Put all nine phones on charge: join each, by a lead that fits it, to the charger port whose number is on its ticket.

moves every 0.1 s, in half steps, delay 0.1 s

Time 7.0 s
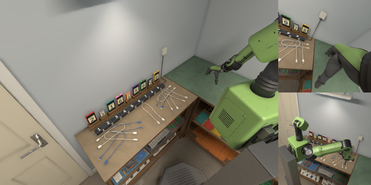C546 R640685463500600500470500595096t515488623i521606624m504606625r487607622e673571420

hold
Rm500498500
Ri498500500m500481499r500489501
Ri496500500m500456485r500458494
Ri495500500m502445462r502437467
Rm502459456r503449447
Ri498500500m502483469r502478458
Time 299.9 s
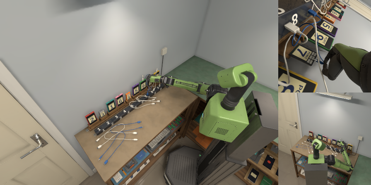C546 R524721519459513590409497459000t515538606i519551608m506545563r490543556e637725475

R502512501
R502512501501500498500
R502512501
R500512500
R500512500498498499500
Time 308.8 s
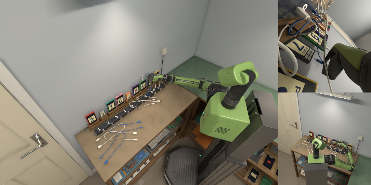C546 R522717519428487568433491427000t515538607i519551609m507545562r490544556e641718478

R500508500
R500508500
hold
R500502500
hold
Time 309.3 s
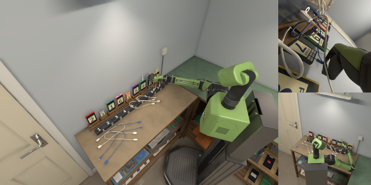C546 R522718519428487568433491427000t515538607i519551609m507545562r490544556e641719477

hold
hold
R505502498499498497500
R510504497500496496500t504514492i503487491
R512506498500496494500t504516490i503485489
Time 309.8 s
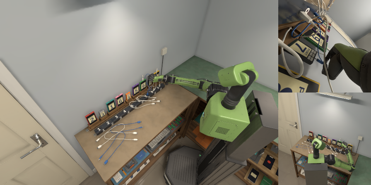C546 R523718518427488567433492426000t515538607i519551609m507545562r490544556e642718477

R510506497502496496500t505518488i504484487
R507508499t505520487i504482485
R502508501t505522485i505480483
R501508503498500499500t505523484i505480482
R499508502
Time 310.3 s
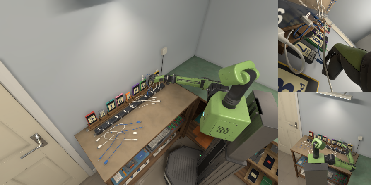C546 R525719518425489565435494424000t515539607i519551609m507545562r490544556e644715478

hold
hold
hold
hold
R500504500
R500508500
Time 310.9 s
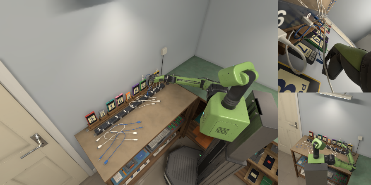C546 R524720518425489565435493424000t515539607i519551609m507545562r490544556e644716479

R500514500500502500500
R500518500
R501522503498502499500
R500524504498502499500
R500528506498504499500
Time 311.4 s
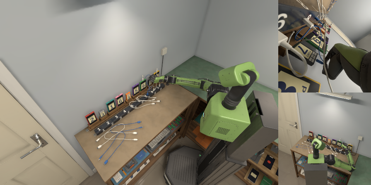C546 R525720517425488566435493425000t514539607i519551609m507545562r490544556e643717478

R500532506
R500534506
R501538507496504498500
R501540509i506478481
R496506505501500498500
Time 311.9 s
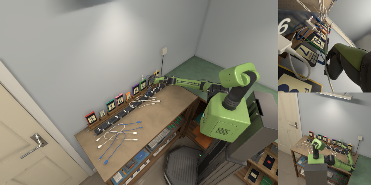C546 R524722517427487567434492426000t509540607i519551610m507545562r490544556e642720476

hold
hold
hold
R502506501500500500500
hold
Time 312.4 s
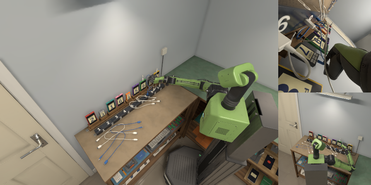C546 R524722517426488566434493425000t510540607i519551610m507545562r490544556e643719477

hold
hold
R499508502
R500512504500502500500
R501516507
R501520507
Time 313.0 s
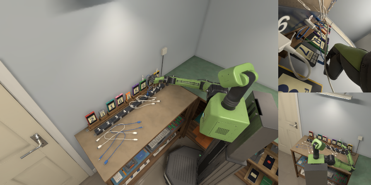C546 R524722518426488566434492425000t510540607i519551610m507545562r490544556e643720477

R501526507
R503530510498504499500
R503534510
R503538510
R503544510499504497500
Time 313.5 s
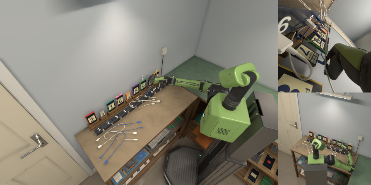C546 R524722517427486567434491425000t509540607i519551610m507545562r490544556e642721476

R502548512
R494506508498500499500
R494506508t512523483i506478479
hold
hold
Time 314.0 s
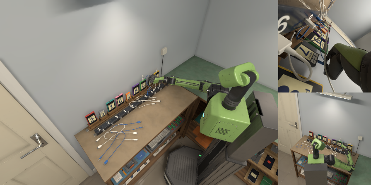C546 R523722518426487566434491425000t510540607i519551610m507545562r490544556e642720476

hold
hold
R500510504
hold
R501508503
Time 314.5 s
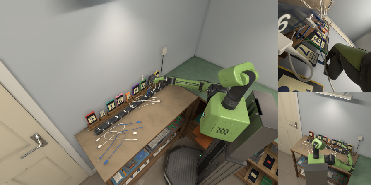C546 R524722518426486566434491425000t510540607i519551610m507545562r490544556e642721476

R501502509501502498500
R501498513500504496500
R500498511497508492500
R500498504496510488500
R499500502495516487500t510521486i505480483
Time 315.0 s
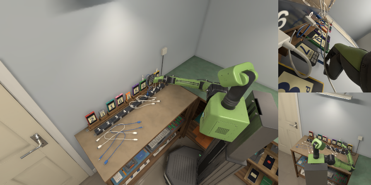C546 R523721519428491569431492428000t510540607i519551609m507545562r490544556e642719477

R499500502493520486500t509518489i504482486m500500501r500499501
R497500501493522486500t509515491i504485488m500500502
R499500502495522487500t509512493i503487490m500500503r500499502
R497500501494524489500t508509496i502490493m500499503r500499503
R497502501493524491500t508506497i502493494m500499504r500499503
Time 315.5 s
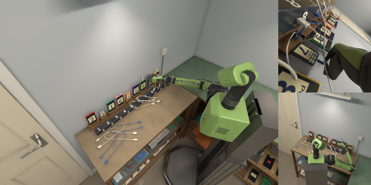C546 R523721520441503581419496442000t511539607i519551610m507545565r490543557e642719477

R497502501492522493500t507507497i502492494r500499503
R497502501494520493500
R497504501494518493500t506509496i502491494m499500502r500499502
R497504501496516494500i502490493
R497504501498510495500t505510495i502489493m500500501
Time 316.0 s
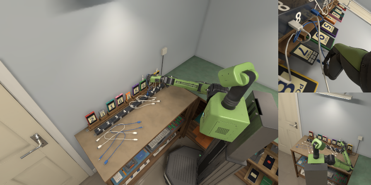C546 R524721520458511590410499457000t513538607i519552609m506543569r490541561e637724475

R497504503499506497500t505511494i502489492
hold
Rt505512493i502488491m500500499r500501499
hold
Rt506514492i503487490
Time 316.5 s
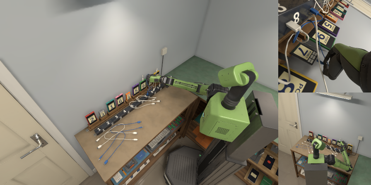C546 R524721520461512591408500461000t513539607i519551609m507544569r490541561e635726473

R499504502
Rt506515492i503486490m500500499r500500499
Rt506515491i503485489
hold
R499506502498500499500t506517490i503484488m500501499r500500499
R499510502
R499514502i504483487m500500499
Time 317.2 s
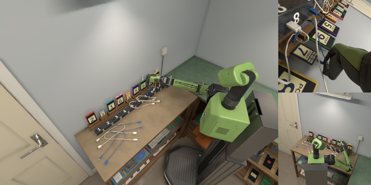C546 R524721520461512591408500461000t513539607i519552609m507544567r490542560e635726473

R499520502499500497500t507518489i504482486m500500499r500500499
R501524503
R500528504t508519488i505481485m500500499r500501499
R500526506499500497500
R500528506t508520487i505481484m500500499
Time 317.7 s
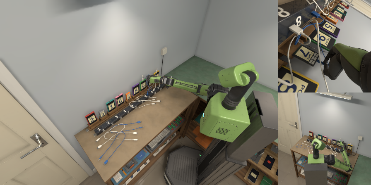C546 R524723519461513591408500461000t512539607i519552610m507544566r490542558e635726473

R497532507497500497500
R497536507t509521486i505480483m500500499r500500499
R496506505500500500500
R497506507498502499500t509522485i505479482m500500499
Ri506478481r500500499
